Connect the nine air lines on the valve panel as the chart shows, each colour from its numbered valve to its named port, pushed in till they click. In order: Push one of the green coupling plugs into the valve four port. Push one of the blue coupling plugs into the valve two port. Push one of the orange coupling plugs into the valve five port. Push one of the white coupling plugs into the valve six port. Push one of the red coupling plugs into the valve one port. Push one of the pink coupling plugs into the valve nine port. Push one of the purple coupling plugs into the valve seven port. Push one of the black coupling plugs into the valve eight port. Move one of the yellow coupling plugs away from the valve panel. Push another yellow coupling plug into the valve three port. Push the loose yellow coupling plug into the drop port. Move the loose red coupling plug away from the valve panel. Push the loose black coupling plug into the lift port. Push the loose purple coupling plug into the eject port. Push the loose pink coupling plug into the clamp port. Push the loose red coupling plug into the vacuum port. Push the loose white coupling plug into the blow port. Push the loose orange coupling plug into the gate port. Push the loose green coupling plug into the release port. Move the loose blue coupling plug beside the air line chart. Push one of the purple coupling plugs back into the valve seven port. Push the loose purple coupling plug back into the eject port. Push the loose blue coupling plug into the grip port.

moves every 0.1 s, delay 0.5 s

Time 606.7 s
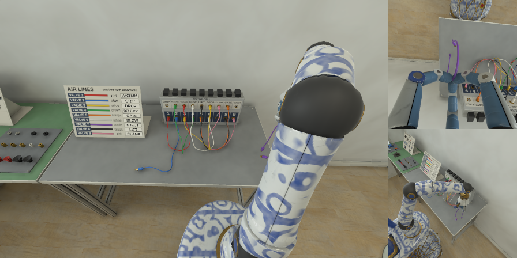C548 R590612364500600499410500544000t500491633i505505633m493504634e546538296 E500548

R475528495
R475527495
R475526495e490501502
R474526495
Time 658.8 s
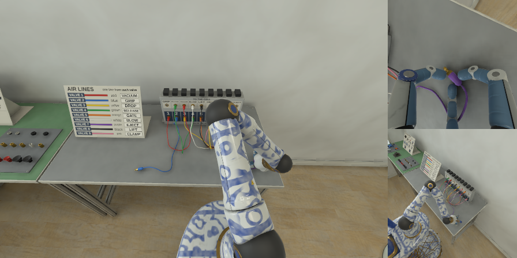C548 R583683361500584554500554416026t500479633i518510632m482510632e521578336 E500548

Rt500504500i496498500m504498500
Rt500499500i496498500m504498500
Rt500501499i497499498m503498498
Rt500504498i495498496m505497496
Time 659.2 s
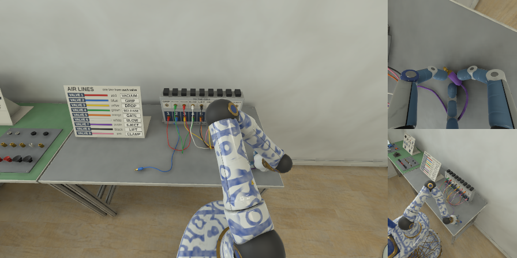C548 R583683361500584554500554416020t500482633i516509633m484509633e521578336 E500548

Ri494498496m505497496
Rt500504498m506497496
Rt500504498i493497496
R500499501m507496495
R500489502t500504499i492496495m508496495
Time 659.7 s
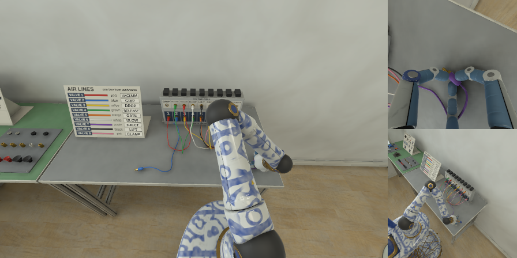C548 R584683361500584554500554416014t500484632i513506633m487507633e521579336 E500548

R499477503t500504499i491496494m509496494e493484489
R496467507502500500500t500504499i490496494m510496494
R493463512503501499500t500504498i489495493m511495493
R490463516504502499500t500504498i488495492m512495492
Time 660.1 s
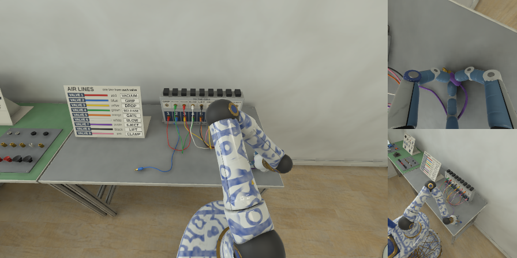C548 R584683361500584554500554416012t500487630i513506632m488506632e521579336 E500548

R487465519504502500500t500504498m512494491
R485466521505503500500t500504498i487494490m513494490e481479475
R484466522506503500500i486494490m514494490e481482475
R483467523506503499500e483484474
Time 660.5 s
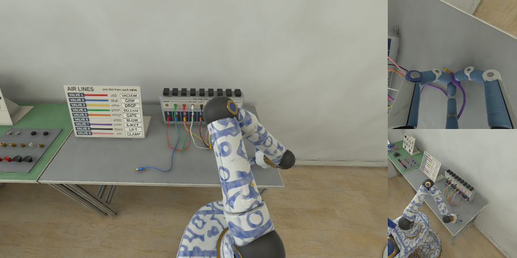C548 R583675363500583555500555417009t500489630i513506632m488506632e519572332 E500548

R484469524506502499500e486486476
R484473527507501500500e488492483
R484479531507500500500
R484487536507498500500t500502501m513494490
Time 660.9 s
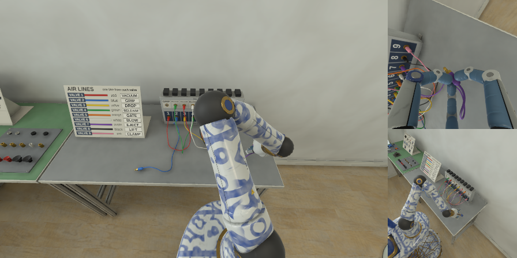C548 R578660370502580560497560420008t500491628i513505633m488505633e511561321 E500548

R485493539508496500500
R488499541507496500500
R490502541505497499500i487495491m512495491
R493504541503499499500t500501501e498520519
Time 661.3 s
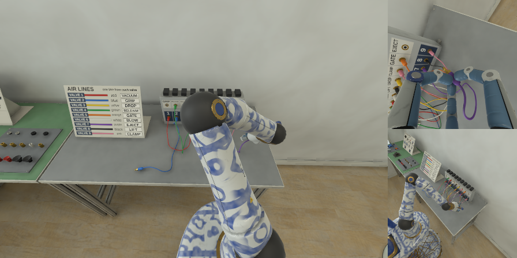C548 R571647381505574567495567426007t500492627i513505633m488505633e505556312 E500548

R495505539502500500500i488496491e500520519
R498505533
R500502525t500500502m511496492
R501501513i489496492
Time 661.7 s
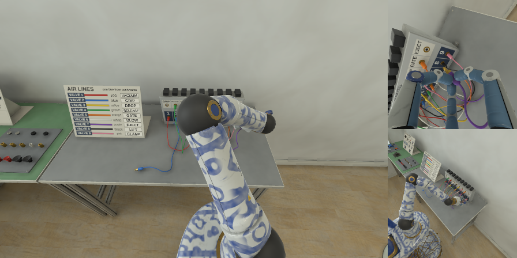C548 R565643397502568574498574432007t500492628i513505633m488505633e504559314 E500548

R501500504
hold
R500500500
R500500501
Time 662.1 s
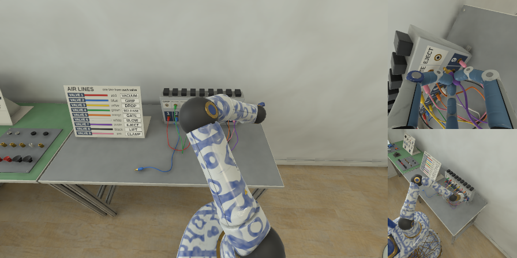C548 R562644413501566575499575434007t500492628i513505633m488505633e504566321 E500548

R501502506
R501503511t500499502i489497492m510496492
R501503512
R501500510
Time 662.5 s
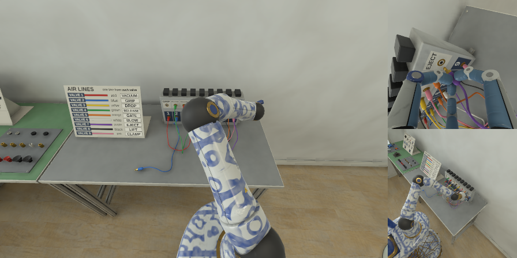C548 R563644417501566576499576434007t500492628i513505633m488505633e505567323 E500548

R500497508502500500500t500502501i489496493m511496493
R500496506503500500500
R500497506
R500499507
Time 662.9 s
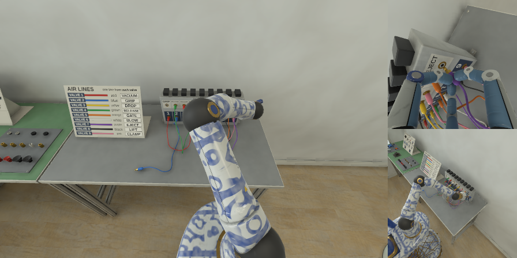C548 R563646420501566575499575434007t500492628i513505633m488505633e506569324 E500548

R499500506501500500500t500500501i490496494m509495494
Rt500499502i491496495m508496495
R499500503t500498502i492497495m507496495
Ri493497496m507496496
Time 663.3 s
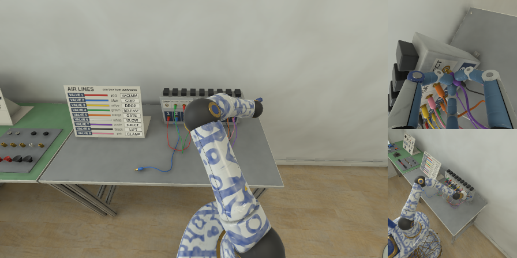C548 R563645422501564577499577436007t500493628i513506633m488506633e506570326 E500548

Rt500498502m506497496
R500500501t500497502i496499497m504498497
R500500498501500500500t500493502i500501498m500501498
R499502495506500500500t500491502i503503499m497503499
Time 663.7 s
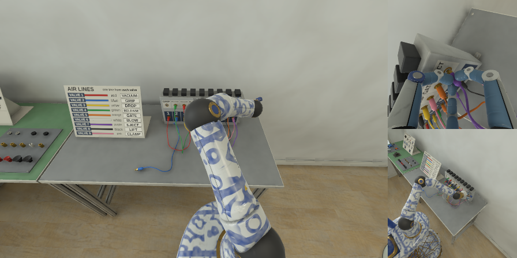C548 R563644424502563577499577437007t500493628i513506634m488506633e506570326 E500548

R499503492512500500500m496503500
R499503491516500500500i502503500m496503500
R501502492517500500500i502502500m497503500
R501503492518500500500i501501500m498502500
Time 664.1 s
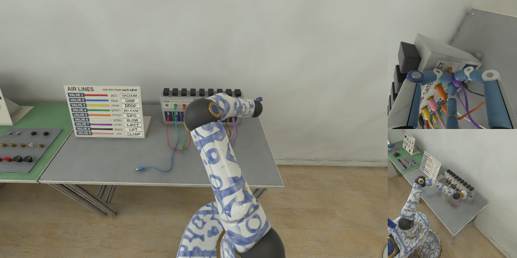C548 R563644423501563578499578437009t500490631i513506633m488506633e506570326 E500548

R500503492518500500500
R500503492517500500500i499500500m500500501
R501502492516500499500m501499500
R501502494511500499500m501499500
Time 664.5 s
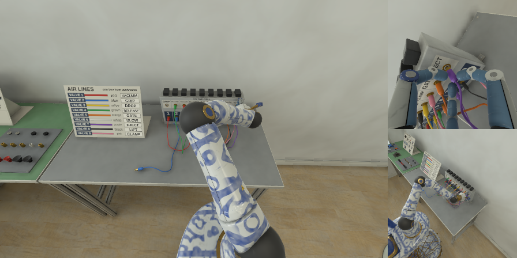C548 R563645421502549587499587451020t500482632i516509632m484509632e503573326 E500548

hold
hold
hold
Rt500505500i496497500m504498500
